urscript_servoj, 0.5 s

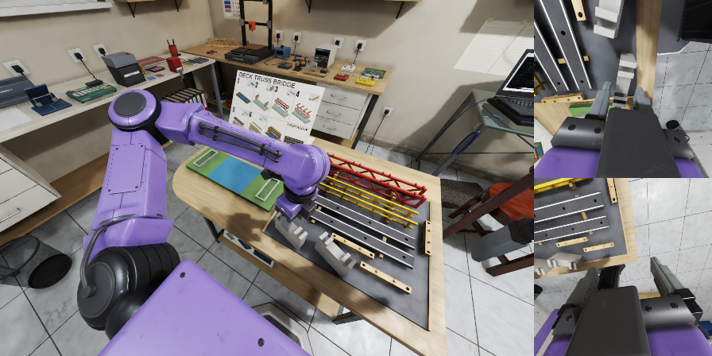R joints 164 55 41 115 93 113 -173, 398 -257 242, 0 0 -100, -1 -100 0, 94. L joints 121 45 73 128 -40 -97 2, 360 111 104, 0 0 -100, -96 28 0, 43. Torso joints 631. Head 32 48. Camera 117 41 546, 57 35 -74, 53 -85 0
servoj([2.8665, 0.9560, 0.7178, 2.0125, 1.6153, 1.9717, -3.0136]) # right
rq_move(0) # right
servoj([2.1095, 0.7829, 1.2674, 2.2421, -0.7028, -1.6984, 0.0329]) # left
rq_move(139) # left
set_torso([0.631])
set_head([0.5570, 0.8362])

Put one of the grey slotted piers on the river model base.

servoj([2.8673, 0.9570, 0.7176, 2.0140, 1.6149, 1.9717, -3.0129]) # right
servoj([1.9982, 0.7880, 1.2334, 2.2716, -0.8734, -1.6241, 0.0391]) # left
